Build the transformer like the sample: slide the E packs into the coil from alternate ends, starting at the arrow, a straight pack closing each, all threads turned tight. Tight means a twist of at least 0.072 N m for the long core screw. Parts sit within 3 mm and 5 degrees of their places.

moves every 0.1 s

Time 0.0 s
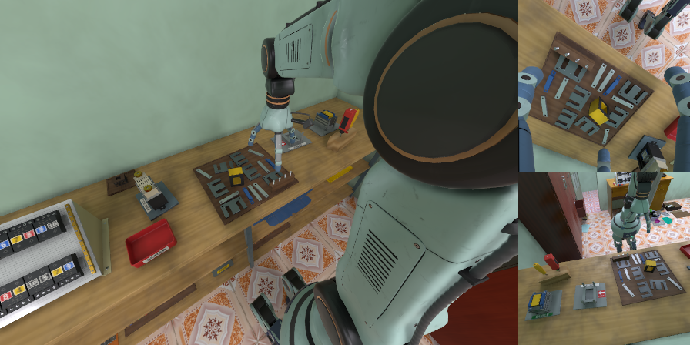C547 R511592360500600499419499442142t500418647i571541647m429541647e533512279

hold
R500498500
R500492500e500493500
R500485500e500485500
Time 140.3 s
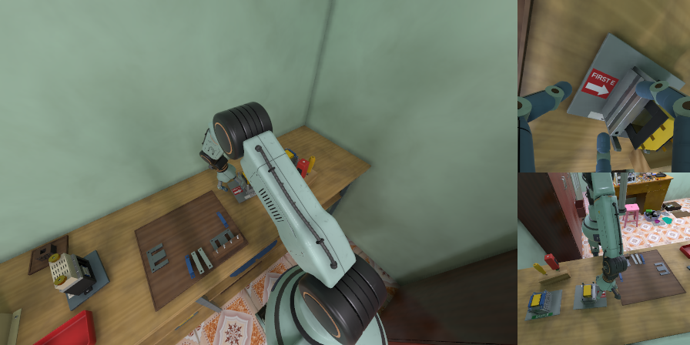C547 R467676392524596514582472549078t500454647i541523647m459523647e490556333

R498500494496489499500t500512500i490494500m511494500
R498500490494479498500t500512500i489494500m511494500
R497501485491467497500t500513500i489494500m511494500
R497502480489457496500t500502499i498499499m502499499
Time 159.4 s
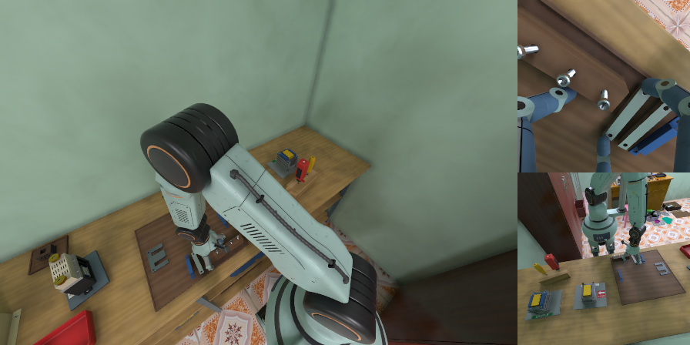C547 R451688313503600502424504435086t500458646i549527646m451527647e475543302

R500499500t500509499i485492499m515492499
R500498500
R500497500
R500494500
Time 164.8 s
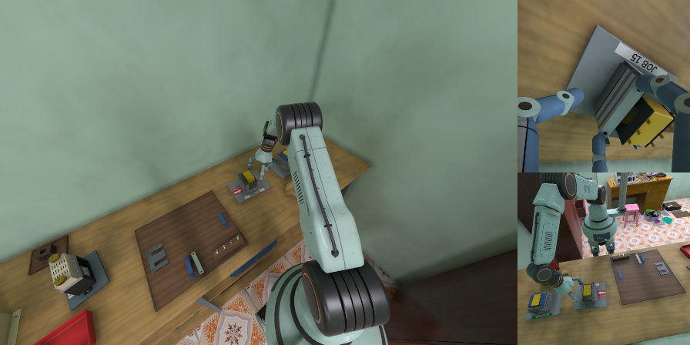C547 R499674412476596485418471451078t500465645i549520646m451520647e523564352

R502499501t500478501i501509500m499508500
R503498502i502509500m499508500
R504498502t500491500i503507500m498506500
R504499502t500501500i498503500m502503500
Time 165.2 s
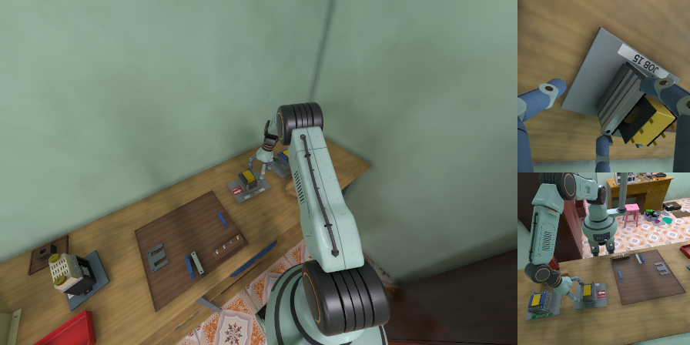C547 R500674412475596485418471451097t500443646i549527647m451527647e524564352

R505499503502500497500t500507500i492498500m507497500
R505500503504500494500t500511499i487493499m512493499
R504502503503500495500t500511499i486492499m514492499
R503504502t500498500i502501500m498501500
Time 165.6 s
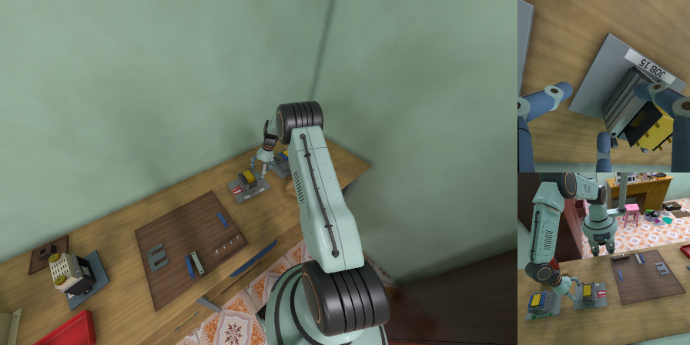C547 R503674414481598489416478450075t500454646i538522646m461522646e523563351

R502504501
R500503500
R497502498i504502500
R496500497
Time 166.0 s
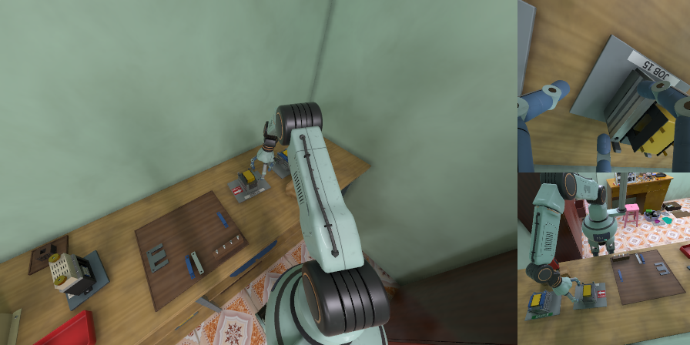C547 R503675414481598489416478450087t500448646i544526647m455526647e523564351

R496499498
R497499498
R497500499
R498500499
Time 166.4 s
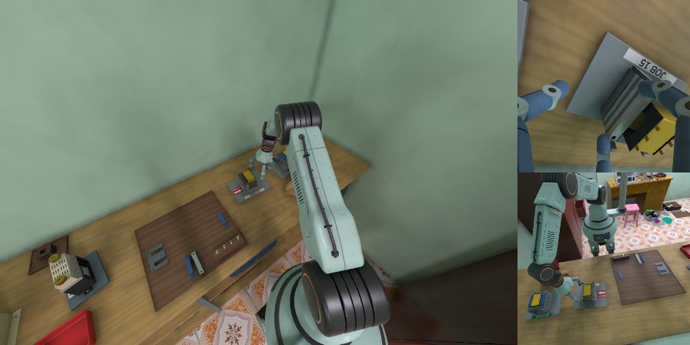C547 R501675413481598489416478450088t500448646i545526647m455526647e522563351

hold
hold
hold
R504496502
R507493505
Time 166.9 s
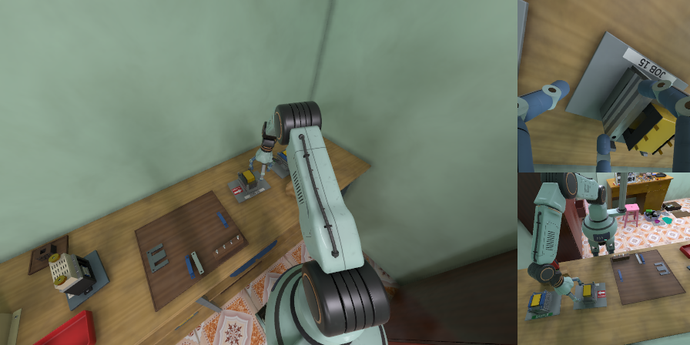C547 R502675413481598489416478450088t500448646i545526647m455526647e523563351

R507493504
R504492502t500506500i495497500m505497500
R499480499500502500500t500512500i490494500m511494500
R494469494499505499500t500512500i490494500
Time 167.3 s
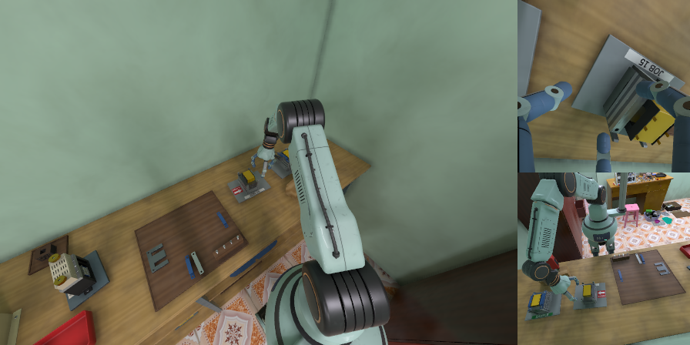C547 R503669414481598489416478451078t500454646i541524647m459523647e524560350

R481474482498514497500t500512500i490494500m511494500
R468486470496524496500t500512500i489494500m511494500
R457494460495532495500t500512500i489494500m511494500
R452498454495536494500t500504500i495498500m504498500
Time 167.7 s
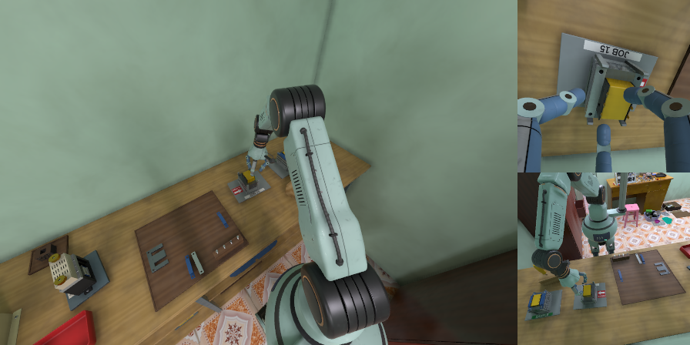C547 R491662402483598490403482481048t500469646i528516647m472516647e517549341

R449499451495538494500t500504499i495497498m506497498
R449500451495539495500t500503500i496498500m504498500
R450500452496539495500t500503499i496498499m504498499
R450500452496539495500t500505499i493496498m507496498
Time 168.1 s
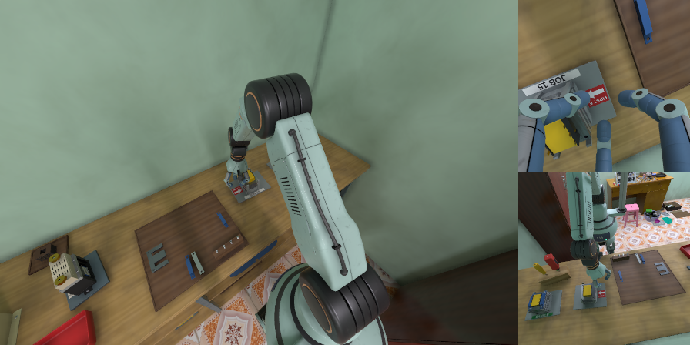C547 R469662381488599492408491538037t500474646i523514646m477513646e505541329

R450499452496539496500t500501500i500499500m501499500
R449500451496540496500t500503499i497498499m504498499
R450500452497540496500t500499501i500500501m499500501
R450500452497540496500t500503499i495497499m504497499
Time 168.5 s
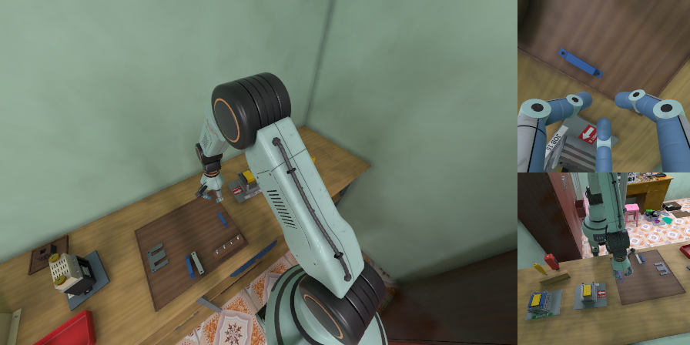C547 R448662360491599494444500583030t500476645i520511645m481511645e494538318

R450499451498540496500t500499501i500500501m500500501
R450500451498540496500i503502501m497502501
R450500451498540497500t500498501
R450500452499540498500m497502501
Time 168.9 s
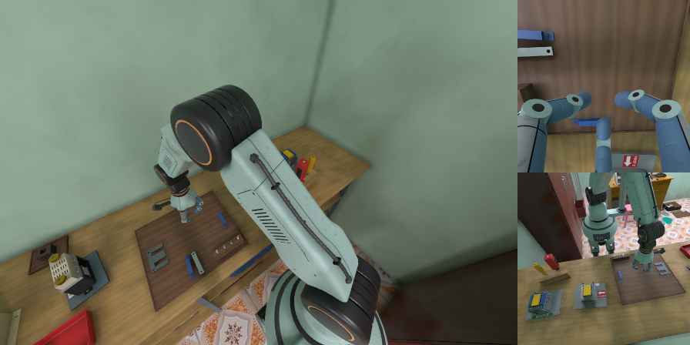C547 R427662339495600496500504600033t500475646i521512646m479512646e482540308

R450500452499540497500
R450501452499539497500
R452505453500539498500
R454512454501538498500
